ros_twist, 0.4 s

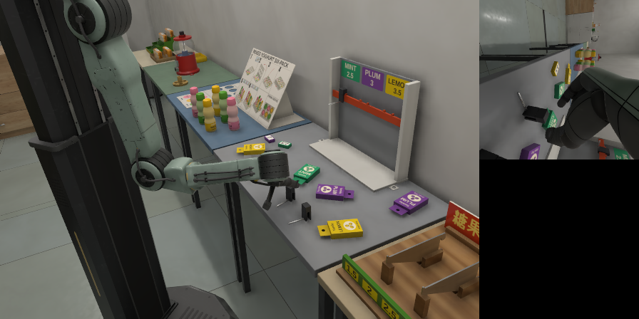R 412 263 78, 29 69 -67, -92 39 0, 29, tips 19 23 149, 19 90 150, 8 53 89, -14 49 80. Base. Camera 808 -652 715, -45 75 -48, 88 47 -10

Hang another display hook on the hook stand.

twist: {linear: {x: 0.007, y: 0.014, z: -0.062}, angular: {x: 0.00, y: 0.00, z: 0.01}}
gripper: {position: 0.019}
thumb: {thumb_x: 0.000, thumb_y: 0.015, thumb_z: 0.000}
index: {index_x: 0.002, index_y: -0.015, index_z: 0.001}
middle: {middle_x: 0.000, middle_y: 0.000, middle_z: 0.000}
ring: {ring_x: 0.000, ring_y: 0.000, ring_z: 0.000}
cmd_vel: {linear: {x: 0.000, y: 0.000}, angular: {z: 0.000}}
